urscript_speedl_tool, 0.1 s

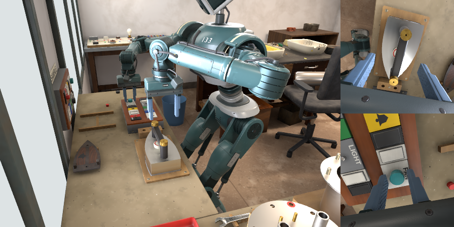R -205 498 1166, -1 100 0, -96 -1 -27, 34. L -22 364 726, 0 100 0, -96 0 -26, 75. Base. Camera 560, 0 45 89, 100 0 0

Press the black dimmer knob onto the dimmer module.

speedl(in_tool([-0.022, 0.005, -0.032, 0.00, 0.00, 0.00]), a=5) # right
rq_move(177) # right
speedl(in_tool([0.000, 0.000, 0.000, 0.00, 0.00, 0.00]), a=5) # left
rq_move(82) # left
set_base([0.000, 0.000, 0.00])
